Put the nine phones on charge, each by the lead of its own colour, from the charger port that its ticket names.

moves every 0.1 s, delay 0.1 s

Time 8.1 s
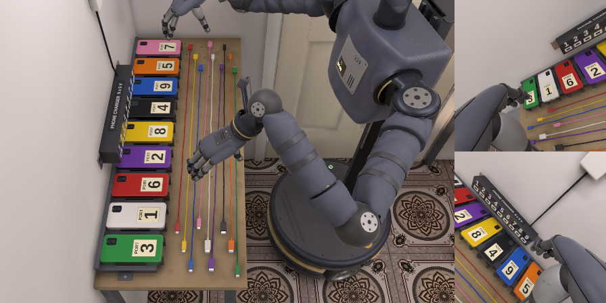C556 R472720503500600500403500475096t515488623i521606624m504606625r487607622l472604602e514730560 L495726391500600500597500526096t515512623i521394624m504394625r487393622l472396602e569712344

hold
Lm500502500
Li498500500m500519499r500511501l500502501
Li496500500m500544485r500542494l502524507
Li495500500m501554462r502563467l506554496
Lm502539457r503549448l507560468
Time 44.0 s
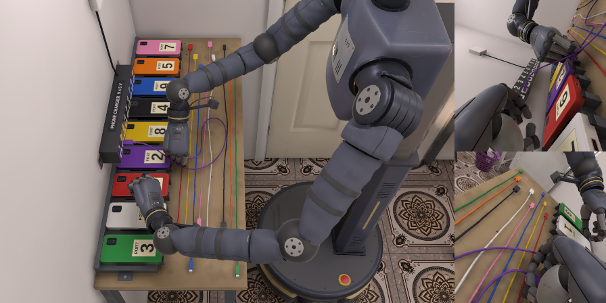C556 R468784432495600500499500400000t517538606i519550609m507545563r490543555l478542550e531733501 L440769396437564544496553415001t517465606i518442608m506457574r490460566l479461559e540726341

R496499500
R496499500t502513493i503487490
R496500500500500500500t502515492i503485489
Rt503517490i504484487
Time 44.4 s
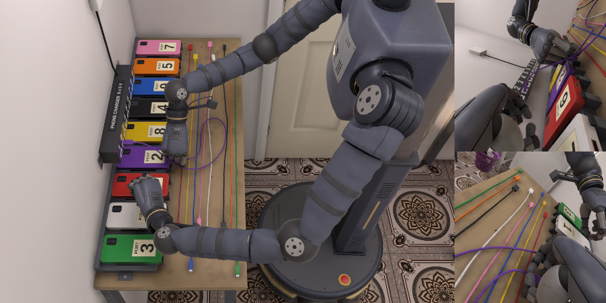C556 R467784432496600500500500400000t517538606i519550609m507545563r490543556l478542550e531732500 L440768396437564544496553415001t517465606i518442608m506457574r490460566l479461559e540726341

R496499501t503519488i504482484
Rt503520487i505480483
R496499501501500500500t503521486i505480482
R496500500504500500500
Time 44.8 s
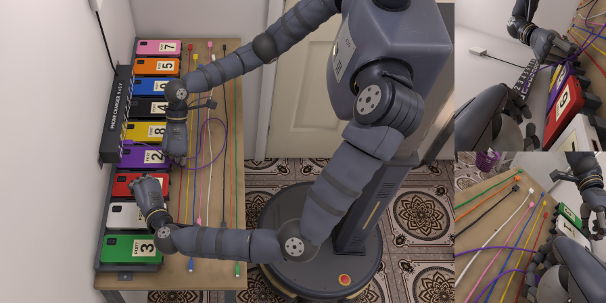C556 R467784432496600500500500400000t517538606i519550609m507545563r490543556l478542550e530732500 L440768396437564544496553415001t517465606i518442608m506457574r490460566l479461559e540726341

R495500500507500500500
R494499500510500501500
R493498501512500501500
R491498501509500500500
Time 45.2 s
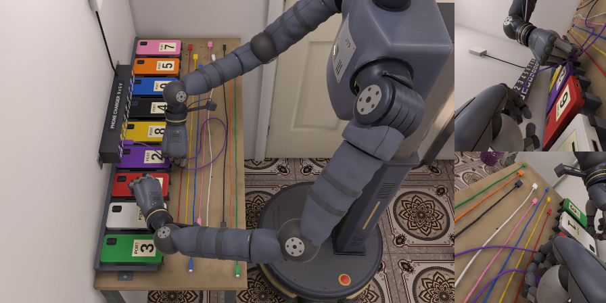C556 R467784432496599510500510400000t517538606i519550609m507545563r490543556l478542550e528730498 L440768396437564544496553415001t517465606i518442608m506457574r490460566l479461559e540726341

R488499501t503519488i505481484
R486499502t502516490i504484487l501500501
R485498502t502514492i503486489m500499501r500499501
Rt501511494i502489491m500499502r500499502l501499502
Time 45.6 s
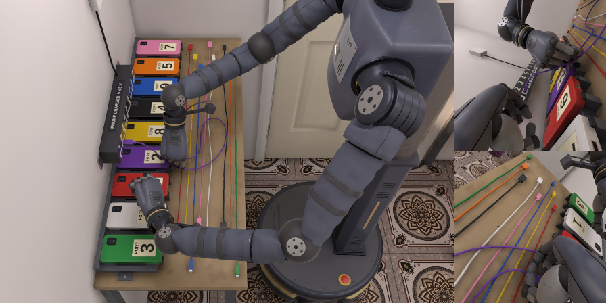C556 R467784433496598518501518402000t518538606i519550609m507545563r490543556l478542551e526728496 L441768396437564544496553415001t517465606i518442608m506457574r490460566l479461559e540726341

Rt500508496i502492494m500499503r500499502l501499502
Rt499504498i501495496m500500504r500499503l501499503
Rm500500504r500499503l500499503 L497502500500500500500
Rm500500504r500499503
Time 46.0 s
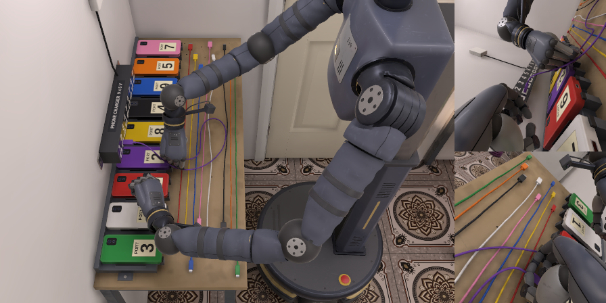C556 R466784432496598518501518402000t519538606i520550608m507544566r490542559l479540553e526728495 L441768396437564544496553415001t517465606i518442608m506457574r490460566l479461559e540726341

hold
hold
hold
R491500502m500500501r500500501l501500501
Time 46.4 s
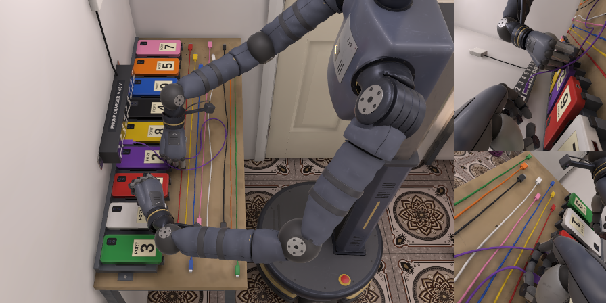C556 R466784432496598518501518402000t520538606i521550608m507544570r490541562l478540555e526728495 L441768396437564544495553415001t517465606i518442608m506457574r490460566l479461559e540726341

R494501502501501501500
R496502502504501500500
R497501502507500500500
Rt498505498
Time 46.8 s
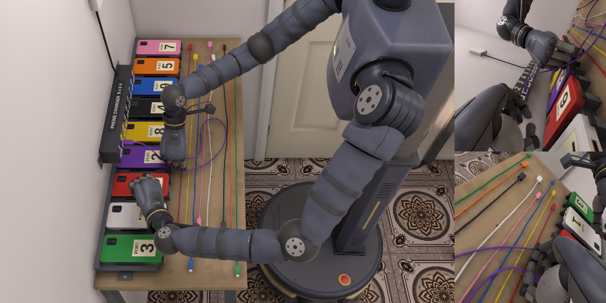C556 R466784433496598520500520402000t520538606i521550608m507544571r490541563l479540556e526728496 L440768396437564544496553415001t517465606i518442608m506457574r490460566l479461559e540726341

R496499500500500500500i500493496
R496499501492500500500t498506497i500492495m500500499r500500499
R496500503485500500500t499507497
R495500504482501500500t499507496i502492494l500500499
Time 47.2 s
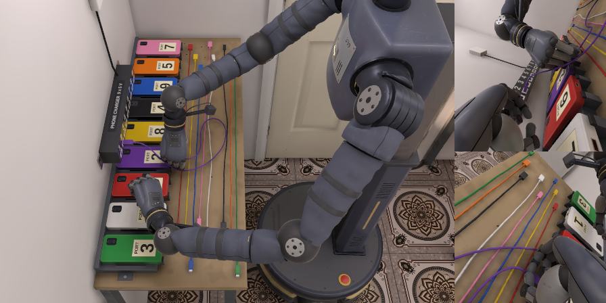C556 R467784432495598519500519402000t519538606i519550608m507544570r490541562l479540556e526728496 L440768396437564544496553416001t517465606i518442608m506457574r490460566l479461559e540726341

R495500503485501500500t499508496i502491494m500500499
R494500502497500500500t499509496
R494501501509500500500t499509495i502490493r499500499
R492500500513501501500t499510495m500500499l500501499
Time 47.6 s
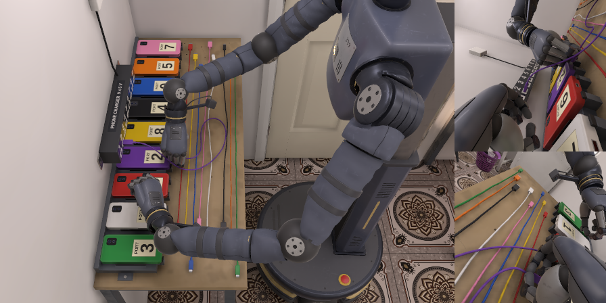C556 R467784432496600502500502400000t519538606i519550608m507544569r490541562l479540555e529731499 L440768396437564544496553415001t517465606i518442608m506457574r490460566l479461559e540726341

R490500501511501501500i502489492
R487499502507500500500t499508496i502490494
R485499503t499505498i501493496
Rt499504498i501494496m500500501r500500501l501499501
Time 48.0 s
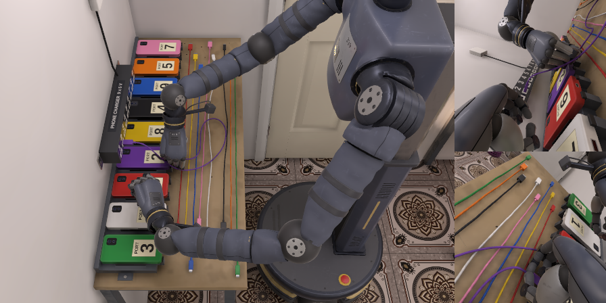C556 R466784432496598517501517402000t520538606i520550608m507544568r490541561l478540555e526728496 L441768396437564544496553415001t517465606i518442608m506457574r490460566l479461559e540726341

hold
hold
R485498504
hold
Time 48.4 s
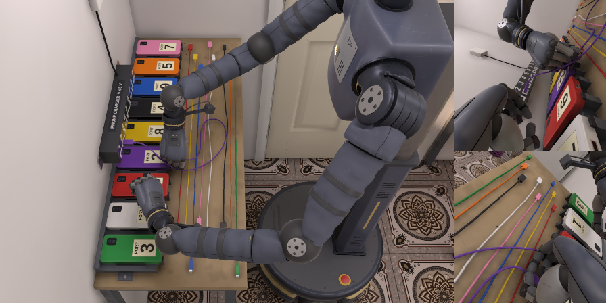C556 R466784432496598518501518402000t520538606i519550608m507544569r490541562l479539556e526728495 L441768396437564544496553415001t517465606i518442608m506457574r490460566l479461559e540726341

Rm499500501r500500501l500500501
hold
hold
hold
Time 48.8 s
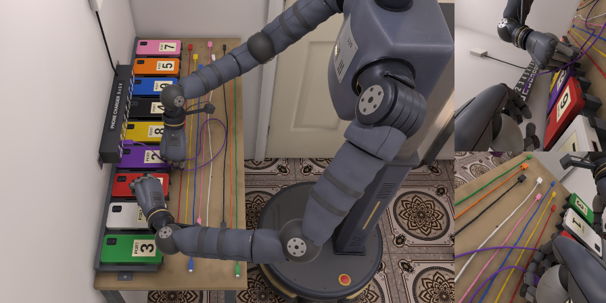C556 R466784432496598518501518402000t520538606i520550608m506544570r490541562l478539556e525728495 L441768396437564544495553415001t517465606i518442608m506457574r490460566l479461559e540726341

hold
hold
hold
hold
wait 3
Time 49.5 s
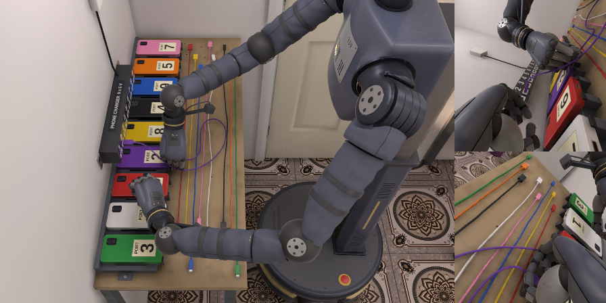C556 R466784432496598518501518402000t520538606i520550608m506544570r490541563l478539557e525728495 L441768396437564544495553415001t517465606i518442608m506457574r490460566l479461559e540726341

hold
hold
hold
hold
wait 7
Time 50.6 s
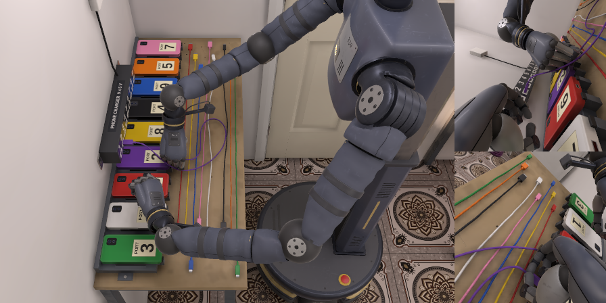C556 R466784432496598518501518402000t520538606i520550608m506544570r490541563l478539557e525728495 L441768396437564544495553415001t517465606i518442608m506457574r490460566l479461559e540726341

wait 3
R483498504
R482499505
R481499505
R480498506
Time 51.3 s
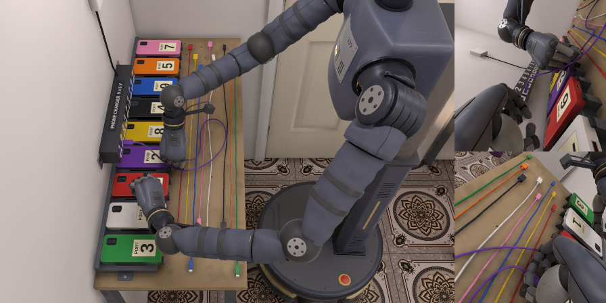C556 R466784432496598518501518402000t520538606i520550608m506544570r490541563l478539557e525727495 L441768396436564544495553415001t517465606i518442608m506457574r490460566l479461559e540726341

hold
hold
R480498506
hold
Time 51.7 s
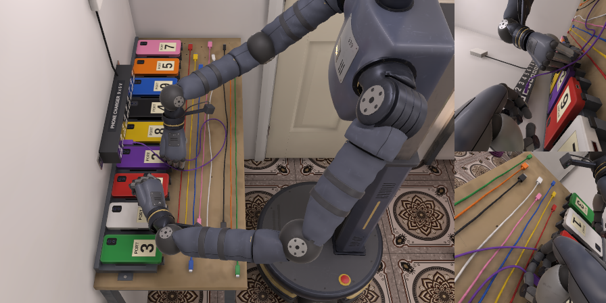C556 R466784432497598518501518402000t520538606i520550608m506544570r490541563l478539557e525727495 L441768396436564544495553416001t517465606i518442608m506457574r490460566l479461559e540726341

hold
hold
hold
hold
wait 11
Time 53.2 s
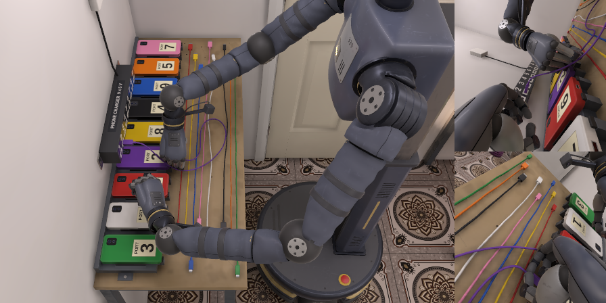C556 R466784432497598518501518402000t520538606i520550608m506544570r490541563l478539557e525727495 L441768396436564544495553416001t517465606i518442608m506457574r490460566l479461559e540726341

hold
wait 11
R479497507
R478497507
R476497508
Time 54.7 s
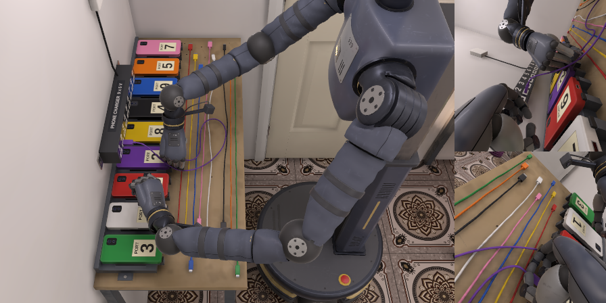C556 R466784432497598518501518402000t520538606i520550608m506544570r490541563l478539557e525727495 L441768396436564544495553416001t517465606i518442608m506457574r490460566l479461559e540726341

R475497508
hold
hold
hold
hold
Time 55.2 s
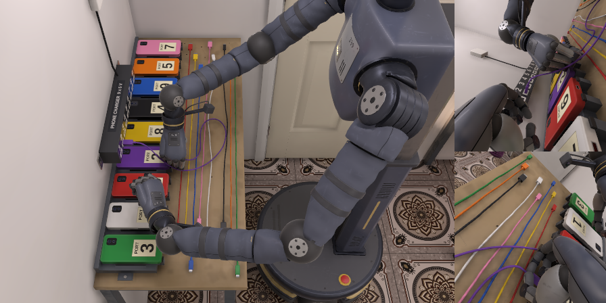C556 R466784432497598518501518402000t520538606i520550608m506544570r490541563l478539557e525727494 L441767396436564544495553416001t517465606i518442608m506457574r490460566l479461559e540726341

R478497507
R482497507
R485498505
R489499504
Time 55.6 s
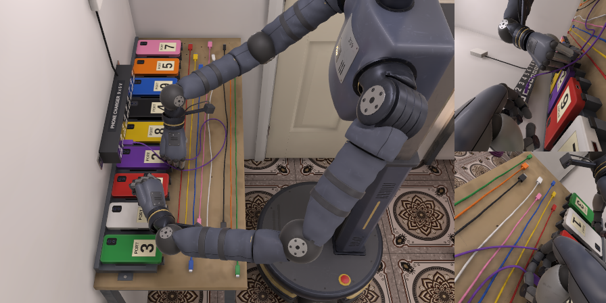C556 R466784432496598518501518402000t520538606i520550608m506544570r490541563l478539557e525728495 L441768396436564544495553416001t517465606i518442608m506457574r490460566l479461559e540726341

R493499503i501494497
R496499503502501500500
R497500502507501500500
R496500501510500500500
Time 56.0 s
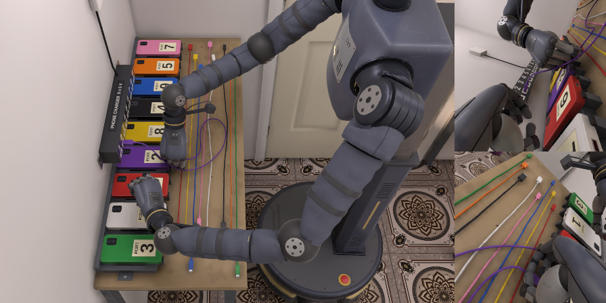C556 R466784433495598519500519402000t520538606i520550608m506544570r490541563l478539557e526728496 L440768396437564544496553415001t517465606i518442608m506457574r490460566l479461559e540726341

R496499500502500500500
R496499501491500500500
R496500504485500500500
R496499504483501500500
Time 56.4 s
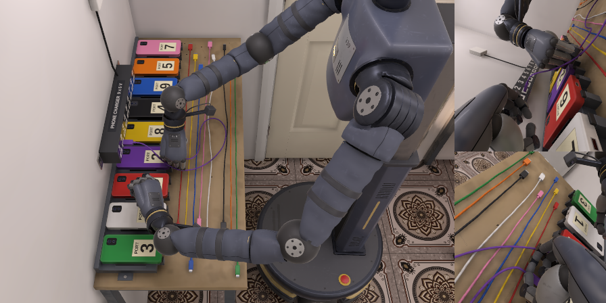C556 R466784432495598520500520402000t520538606i520550608m506544570r490541563l478539557e526728496 L440768396437564544496553416001t517465606i518442608m506457574r490460566l479461559e540726341

R496499503486501500500
R496500502492500500500
R495501500503500500500i500494496
R494501500512500500500t498506497
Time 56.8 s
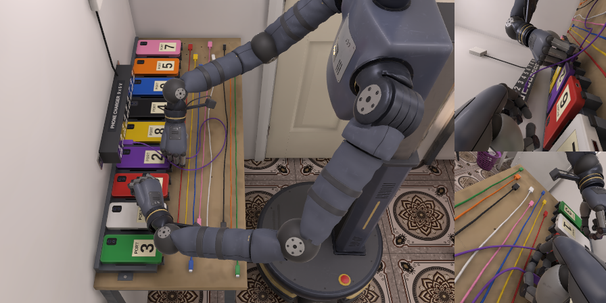C556 R466783432496600501500501400000t520538606i520550608m506544570r490541563l478539557e530731500 L440768396437564544496553415001t517465606i518442608m506457574r490460566l479461559e540726341

R492499500512500500500t498505498
R489499502509501501500
R486499503
R483498504
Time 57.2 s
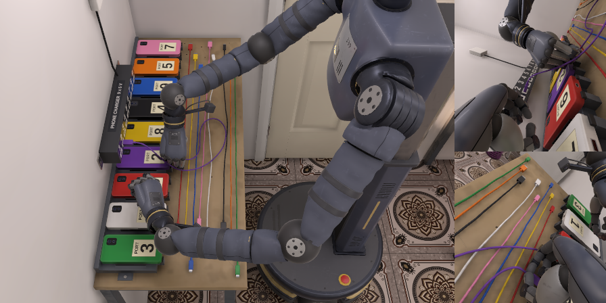C556 R466784432496599516501517401000t520538606i519550608m506544570r490541563l478539557e526728496 L440768396437564544496553416001t517465606i518442608m506457574r490460566l479461559e540726341

hold
R483498504
hold
hold
